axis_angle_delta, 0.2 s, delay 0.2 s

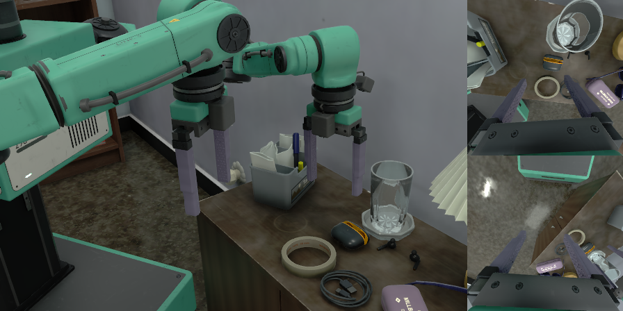R 414 -30 217, 0 0 -100, 0 100 0, 80. L 525 202 124, 3 -1 -100, 95 -30 3, 80. Camera 728 -545 573, -41 79 -46, 90 44 -7

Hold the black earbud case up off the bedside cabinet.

right rotation: 0.97 -0.23 0.11 0.1
left position: 2.3 -0.7 -4.8; rotation: 0.28 0.02 -0.96 16.4
